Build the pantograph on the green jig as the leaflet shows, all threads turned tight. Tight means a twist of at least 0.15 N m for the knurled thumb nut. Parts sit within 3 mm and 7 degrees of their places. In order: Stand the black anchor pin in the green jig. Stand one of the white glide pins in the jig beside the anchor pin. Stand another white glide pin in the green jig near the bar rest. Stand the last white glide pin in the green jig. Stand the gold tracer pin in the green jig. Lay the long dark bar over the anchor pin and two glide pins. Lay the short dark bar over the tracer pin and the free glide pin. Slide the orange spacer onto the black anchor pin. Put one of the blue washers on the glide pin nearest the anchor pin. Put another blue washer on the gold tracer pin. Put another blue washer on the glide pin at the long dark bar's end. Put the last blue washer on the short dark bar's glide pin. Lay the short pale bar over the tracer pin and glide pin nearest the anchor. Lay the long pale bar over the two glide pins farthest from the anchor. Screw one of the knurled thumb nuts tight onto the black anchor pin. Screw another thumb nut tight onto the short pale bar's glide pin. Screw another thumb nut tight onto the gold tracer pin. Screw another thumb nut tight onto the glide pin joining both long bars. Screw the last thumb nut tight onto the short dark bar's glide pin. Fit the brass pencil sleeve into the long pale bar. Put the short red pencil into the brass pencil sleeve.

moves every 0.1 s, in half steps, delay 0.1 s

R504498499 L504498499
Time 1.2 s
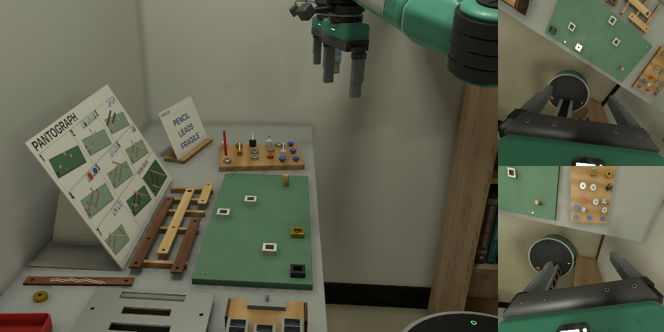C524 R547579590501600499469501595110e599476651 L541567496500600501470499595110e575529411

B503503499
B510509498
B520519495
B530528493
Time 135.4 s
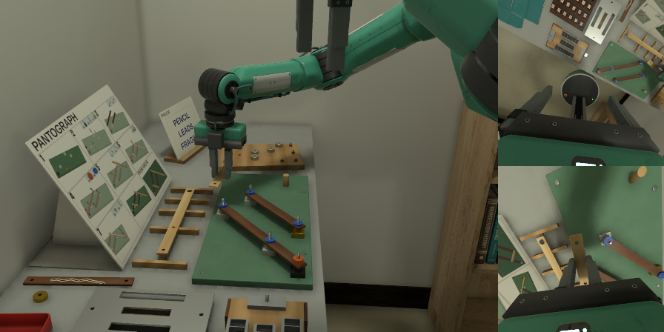C524 R481625514499600500597501476021e547576582 L520536415500600501477499597110e554519337

R575492411499530498500
R575492409499530498500
R575494409500530500500
R574494412500530500500
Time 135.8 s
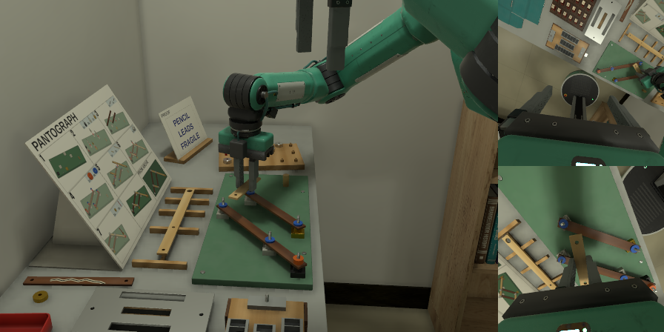C524 R496624496500600500589500455021e546583575 L520536415500600501477499597110e554519337

R572496414500530500500
R567500418500528500500
R560508429500524500500
R545514447500518500500
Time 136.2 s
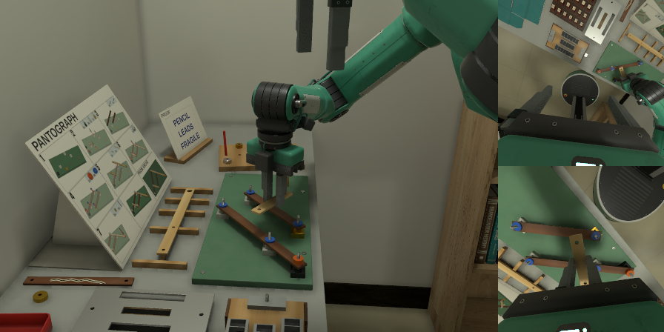C524 R512624477500600501577500436021e547594561 L520536415500600501477499597110e554519337

R526524472500510500500
R511522490
R504514499
R503504501
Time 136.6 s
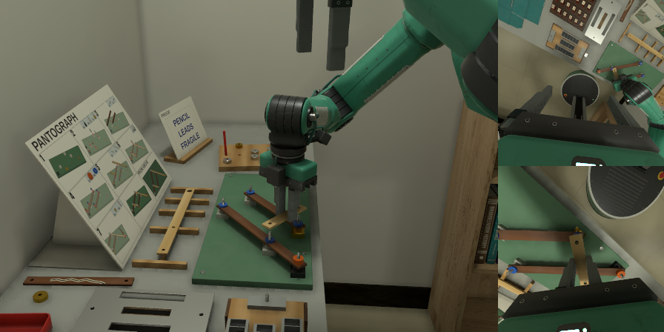C524 R515628473500600501574500433021e548597558 L520536415500600501477499597110e554519337

hold
R502500499
hold
hold
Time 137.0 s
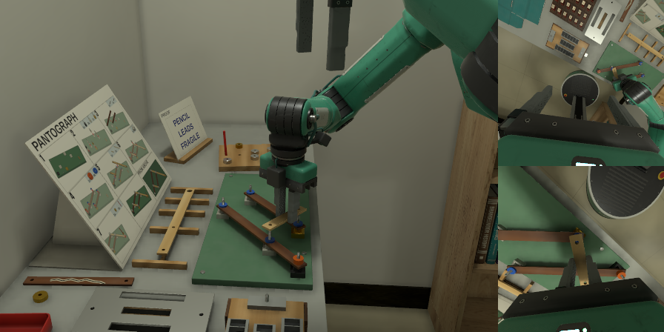C524 R515629473500600500574500433021e548597558 L520536415500600501477499597110e554519337

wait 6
R501500502
R501502504
R501506504
R503508501
R503510501
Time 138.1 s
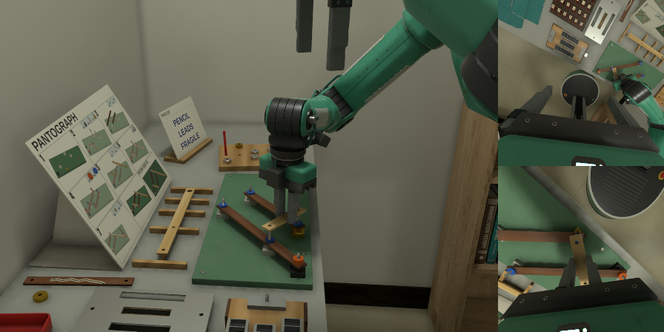C524 R515630474500600500574500433021e549597558 L520536415500600501477499597110e554519337

R502510499
R502510499
R502510499
R501510502
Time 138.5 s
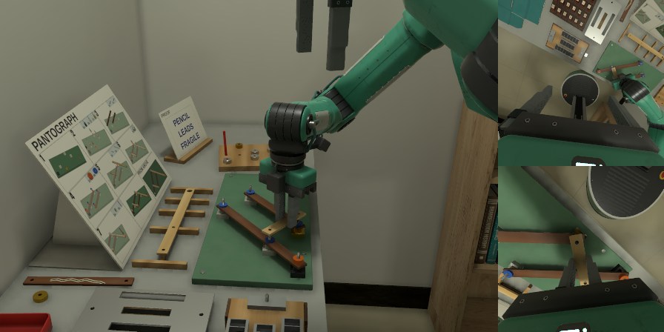C524 R515632474500600501574500433021e549597558 L520536415500600501477499597110e554519337

R501510502
R503510501
R502510499
R502508499
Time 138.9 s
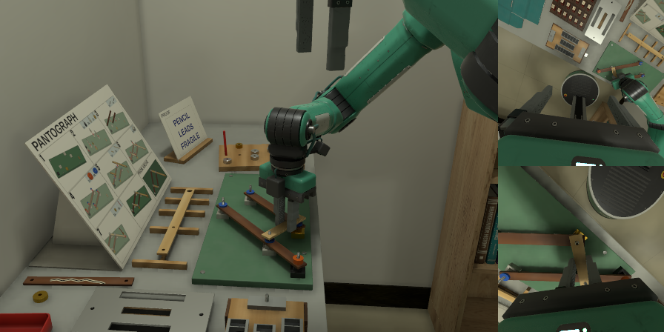C524 R515635474500600500574500433021e550598559 L520536415500600501477499597110e554519337

hold
hold
hold
R502498499500502500510
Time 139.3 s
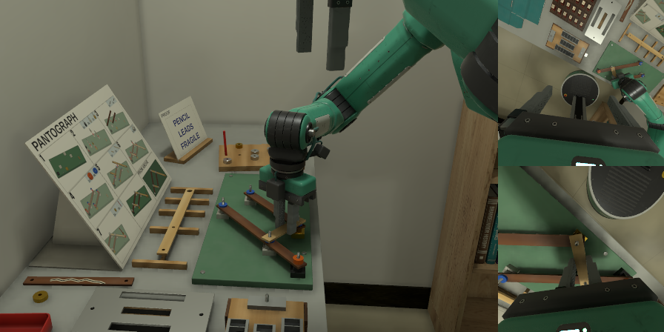C524 R515636474500600500574500433021e550598559 L520536415500600501477499597110e554519337

hold
R502498499500500500500
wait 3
R500496500
R494484502500498500500
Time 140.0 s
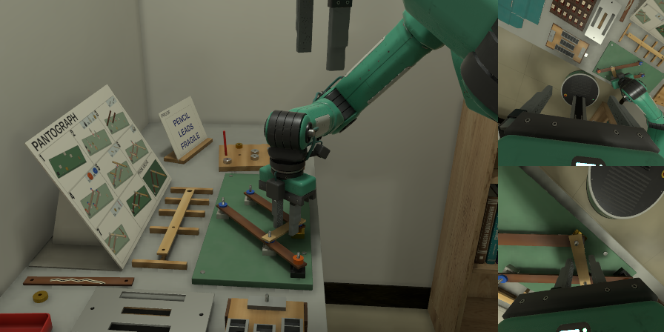C524 R515636474500600500574500433031e550598559 L520536415500600501477499597110e554519337

R482470502500494500500
R453470505500484500500
R424476511500474500500
R407484513500470500500
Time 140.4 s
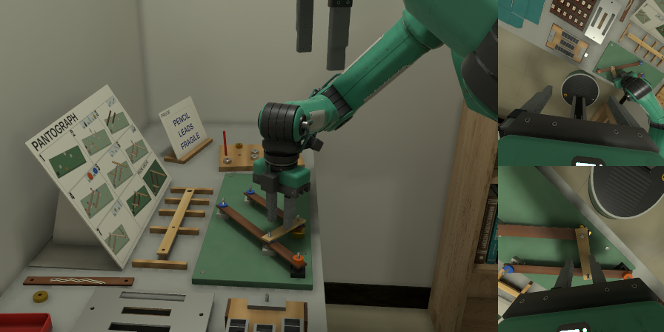C524 R508631475500600501579500439031e544593558 L520536415500600501477499597110e554519337

R399490513498468501500
R401494513498468501500
R399494513500468500500
R401494513500466500500
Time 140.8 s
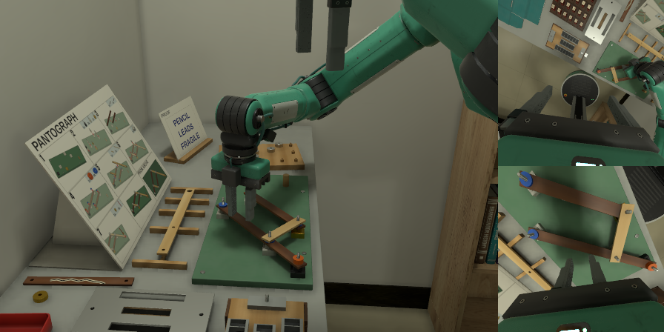C524 R487629477501600500591499459031e535586556 L520536415500600501477499597110e554519337

R399494513501466502500
R401498514499468503500
R407502513499470503500
R419508511501472502500
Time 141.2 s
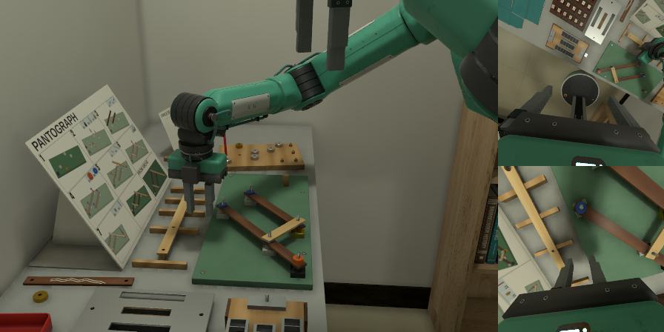C524 R468629479501600500598499479031e528580551 L520536415500600501477499597110e554519337

R436512509501478502500
R464518506500488500500
R488522502
R502518499501498502500
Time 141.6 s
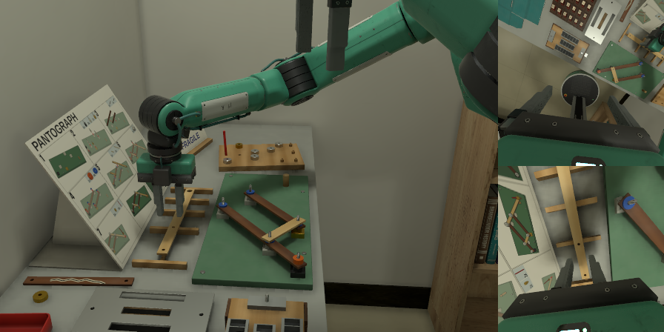C524 R454632481501600500600499494031e523576545 L520536415500600501477499597110e554519337

hold
R503500501
hold
hold
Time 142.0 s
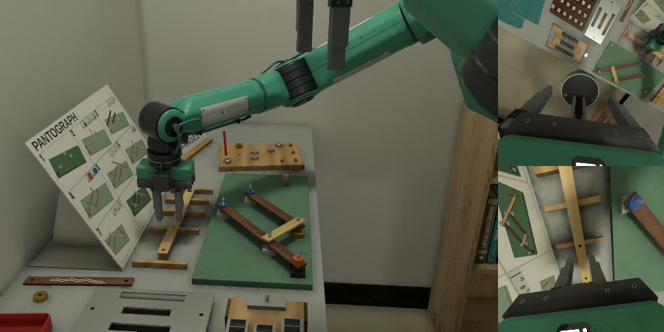C524 R454634481500600500600500495031e523576545 L520536415500600501477499597110e554519337

hold
R504506499
R504520501
R504530501500502500500
R503530501
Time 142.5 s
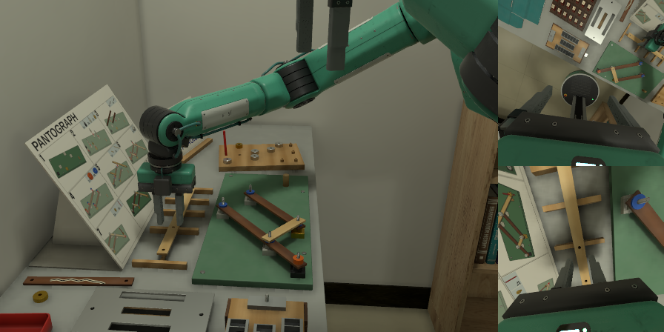C524 R454637481500600500600500495031e523577544 L520536415500600501477499597110e554519337

R502526499
R503520501
R503512501
R503506501
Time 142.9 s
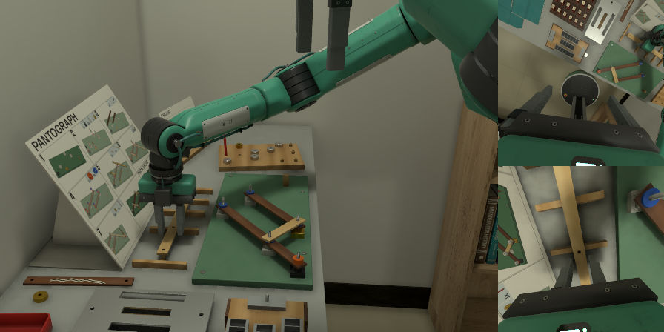C524 R454643481500600500600500494031e524579543 L520536415500600501477499597110e554519337

hold
R502500499
hold
hold
hold
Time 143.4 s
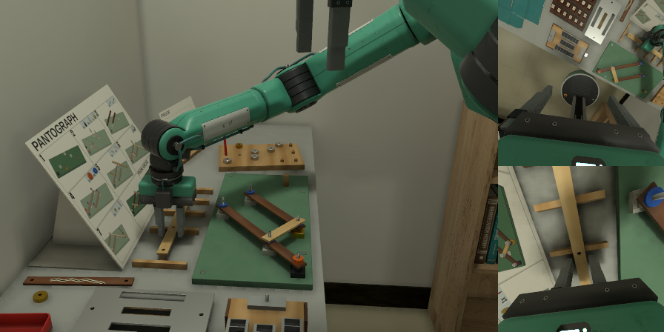C524 R454644481500600500600500494031e524579543 L520536415500600501477499597110e554519337

R502498499500500500469
hold
hold
hold
R504486501
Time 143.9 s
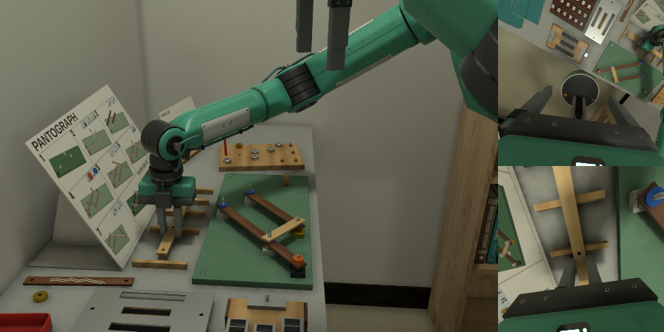C524 R454644481500600500600500494021e524579543 L520536415500600501477499597110e554519337

R504468501
R511446509500506500500
R524428519500512500500
R543426532500520500500
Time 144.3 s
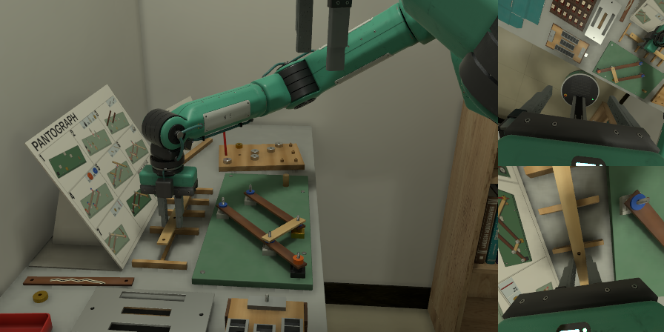C524 R455636482500600500600500491021e524578545 L520536415500600501477499597110e554519337

R560440547500528500500
R570460557499534498500
R573474560499536498500
R575484559500536500500
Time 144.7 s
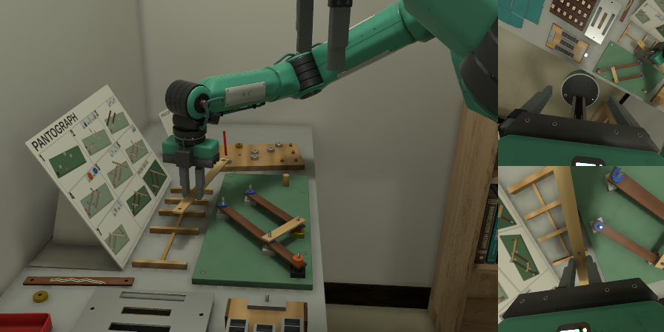C524 R469625494500600500595500468021e532576564 L520536415500600501477499597110e554519337

R575490559500536500500
R574494557499536498500
R572498558501536497500
R567502553502532499500
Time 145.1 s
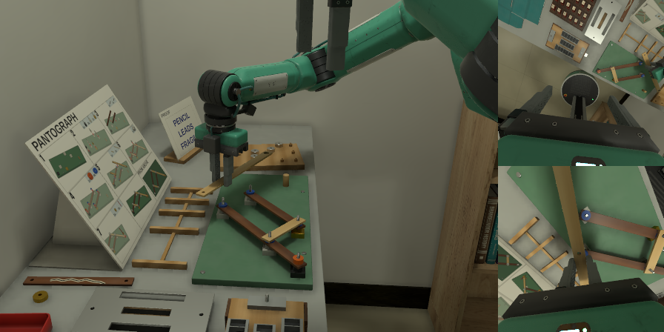C524 R482624505500600499585500447021e540575576 L520536415500600501477499597110e554519337

R558506546500528500500
R542514530500520500500
R522522516
R508520504
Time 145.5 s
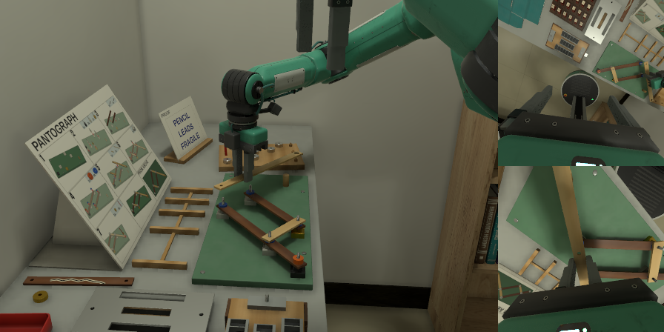C524 R492626514500600500574500433021e550573587 L520536415500600501477499597110e554519337

R502512499
R502502499500500500500
hold
hold
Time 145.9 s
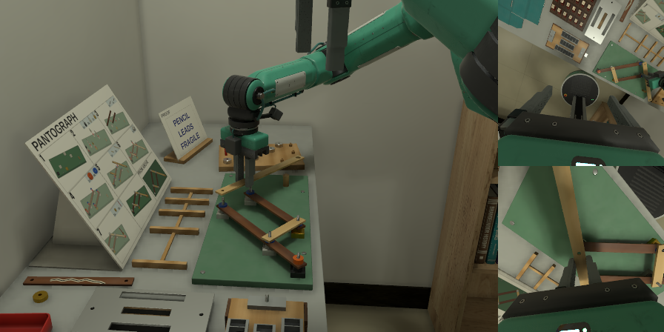C524 R493629514500600500574500433021e551574588 L520536415500600501477499597110e554519337

hold
R501498497
hold
hold
hold
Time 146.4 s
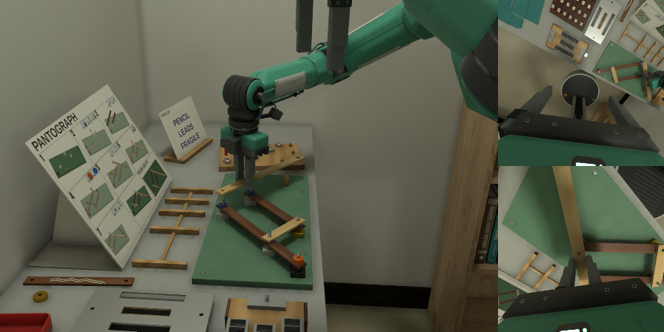C524 R493629514500600500574500433021e551574588 L520536415500600501477499597110e554519337

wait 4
R502500499
R504504499
R504508499
R504510499500502500500
R502510499
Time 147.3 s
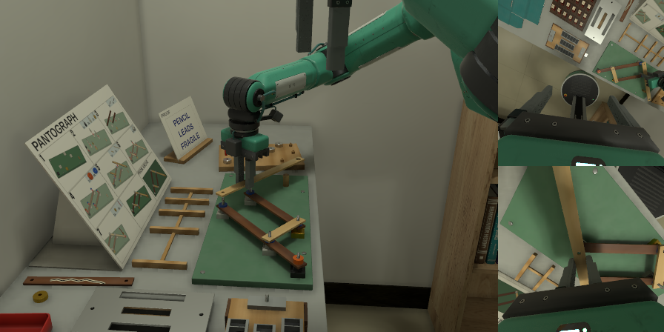C524 R493631514500600500574500433021e552574587 L520536415500600501477499597110e554519337

R502510499
R502510499
R504510499
R504510499
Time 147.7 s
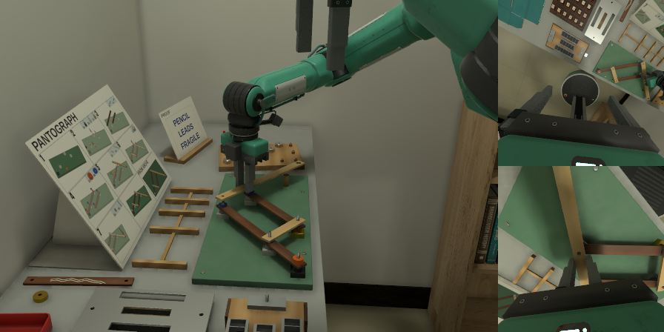C524 R493633514500600500574500432021e552575587 L520536415500600501477499597110e554519337

R504508499
R502508499
R502510499
R501508497
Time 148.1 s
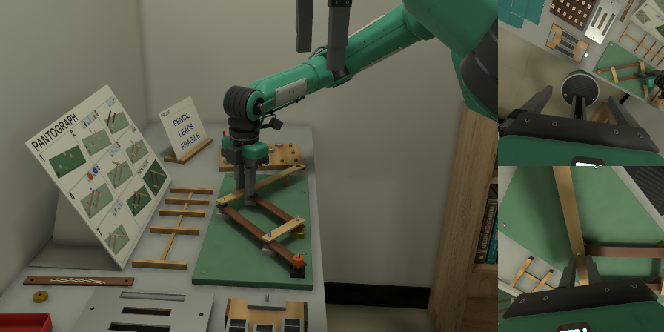C524 R493635514500600500574500432021e552576587 L520536415500600501477499597110e554519337

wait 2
R502498499
hold
R502498499501500502514
hold
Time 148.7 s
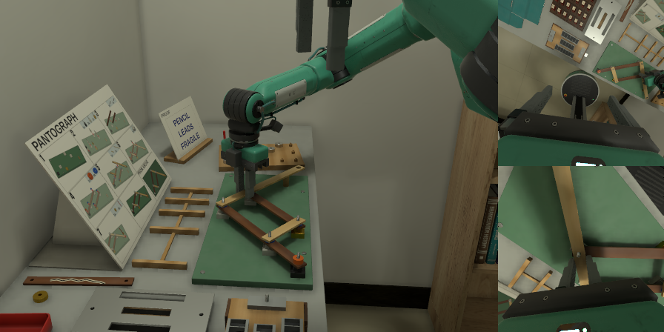C524 R493636514500600500574500432021e552576586 L520536415500600501477499597110e554519337

hold
hold
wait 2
R503490501500498500500
R501470504500496500500
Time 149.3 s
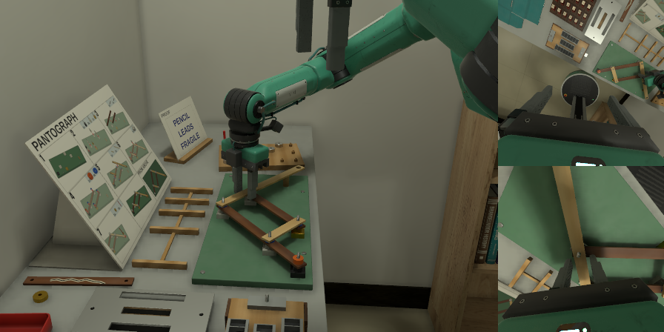C524 R493636514500600500574500432035e552576586 L520536415500600501477499597110e554519337

R498452513500490500500
R495450529500476500500
R493460542500466500500
R491472549500462500500
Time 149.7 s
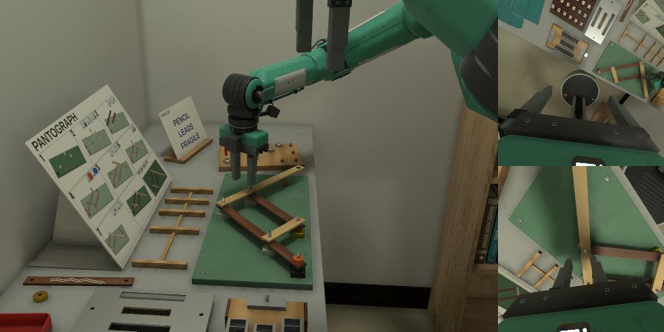C524 R492628518500600500581500442035e552572590 L520536415500600501477499597110e554519337

R490482550500460500500
R490488550500460500500
R490490552499460498500
R492494551502462499500
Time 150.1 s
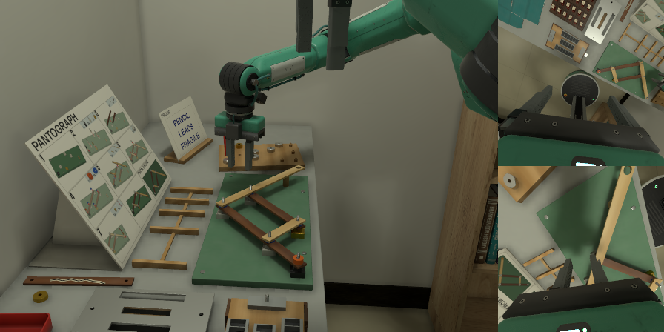C524 R489625529500600500595500467035e554564596 L520536415500600501477499597110e554519337

R491496549500460500500
R491496549500460500500
R490496552500460500500
R490498552502460499500
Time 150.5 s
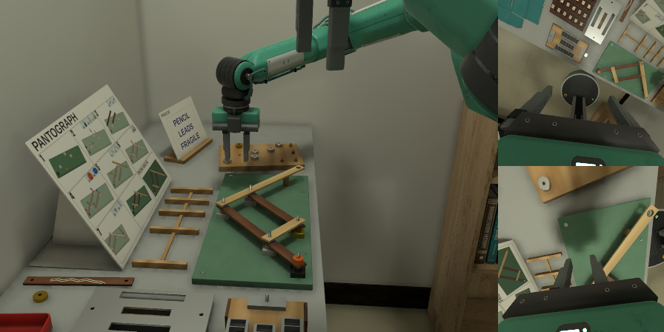C524 R486624541500600500600500500035e558557601 L520536415500600501477499597110e554519337

R491498549500462500500
R491496549500462500500
R492496551500460500500
R492498551500460500500
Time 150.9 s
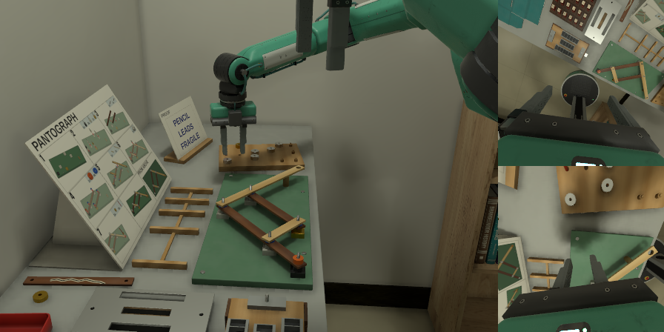C524 R484624551500600500597500524035e560553604 L520536415500600501477499597110e554519337

R491498549503460501500
R490498550503460501500
R490498552500460500500
R492498551500460500500
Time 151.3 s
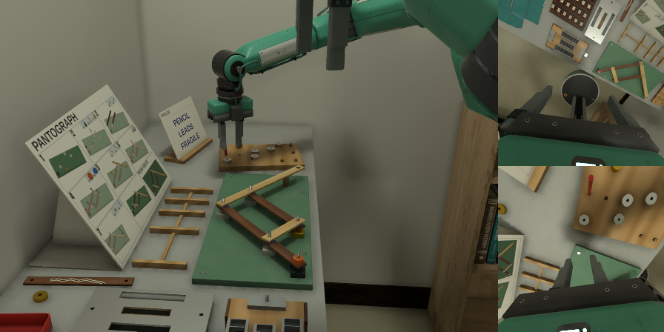C524 R481625563500600500584500554035e562548606 L520536415500600501477499597110e554519337

R491498549500460500500
R491500549502460499500
R491504549502464499500
R493508542500468500500
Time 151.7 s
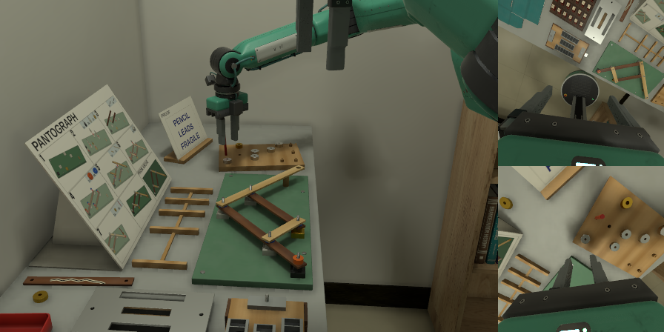C524 R479626573500600500566500575035e563546607 L520536415500600501477499597110e554519337

R496512533500474500500
R498520520500484500500
R500522506500492500500
R502514499
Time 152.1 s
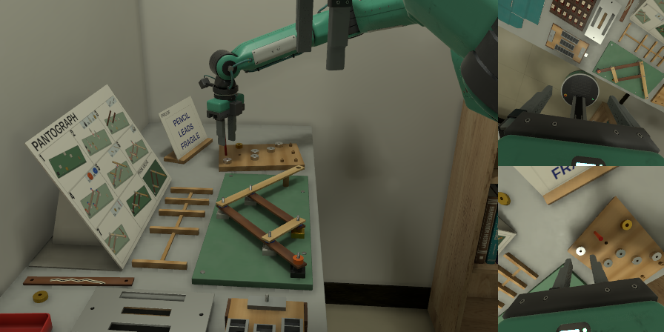C524 R478630578500600499555500584035e563547607 L520536415500600501477499597110e554519337

hold
hold
R502498499
R502498499
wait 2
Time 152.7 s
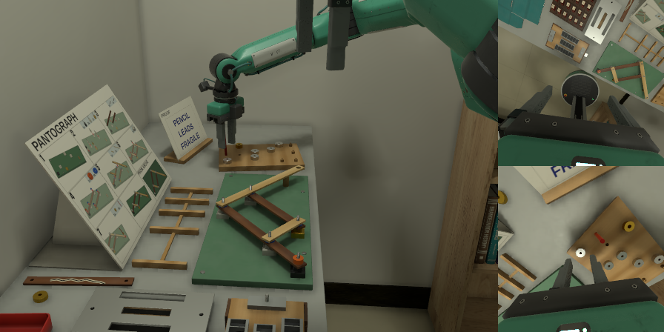C524 R478631578500600500555500584035e563548607 L520536415500600501477499597110e554519337

R504504499
R504520499
R503534497
R501540497
R502538499
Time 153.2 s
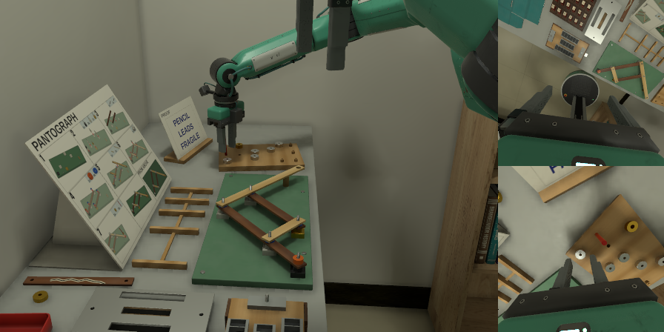C524 R478635578500600500555500584035e563550606 L520536415500600501477499597110e554519337

R504530499
R504518499501500502500
R502508499
R502502499
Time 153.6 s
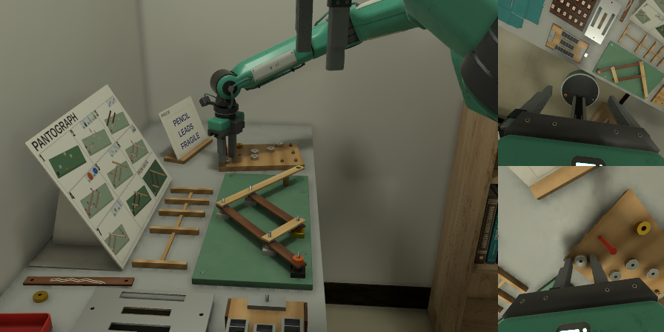C524 R478642578500600500555500584035e562553605 L520536415500600501477499597110e554519337

hold
hold
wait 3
R502496499500500500465
hold
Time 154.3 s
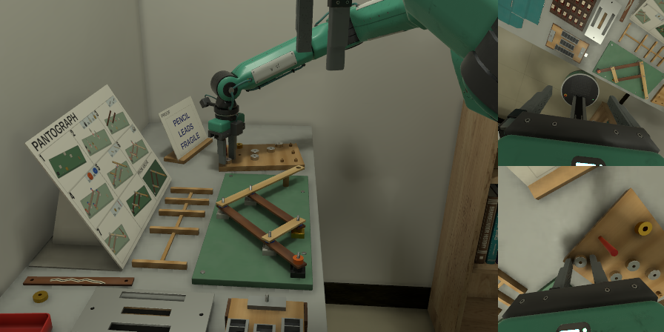C524 R478642578500600500555500584035e562553605 L520536415500600501477499597110e554519337

hold
hold
R503490497
R503468495
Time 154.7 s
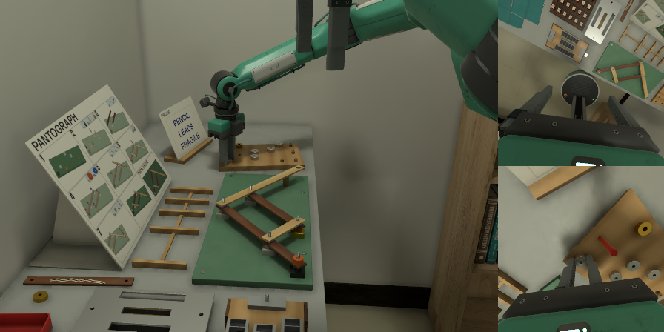C524 R478642578500600500555500584022e562553605 L520536415500600501477499597110e554519337

R506444485500496500500
R512426462500488500500
R522426433500478500500
R529444410500472500500
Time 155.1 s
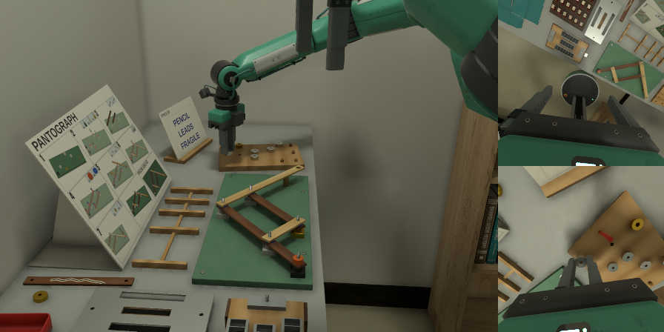C524 R479633575500600500552500586022e563549607 L520536415500600500477499597110e554519337

R534466395499468498500
R534484389499464498500
R535492387499464498500
R535496387500464500500
